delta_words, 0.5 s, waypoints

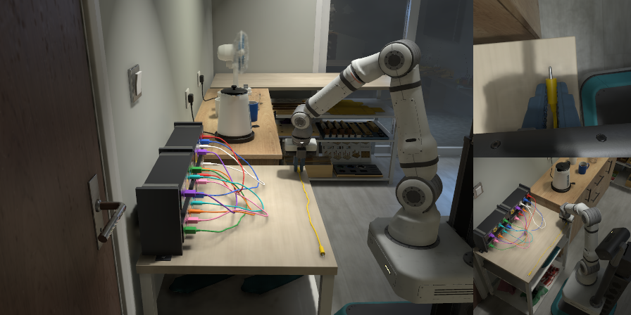R 228 609 1467, 1 97 26, 100 0 -3, 11. Base. Camera 624, 0 36 93, 100 1 0

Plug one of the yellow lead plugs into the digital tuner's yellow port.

R left 57 up 128 near 51 ccw 28 close 11
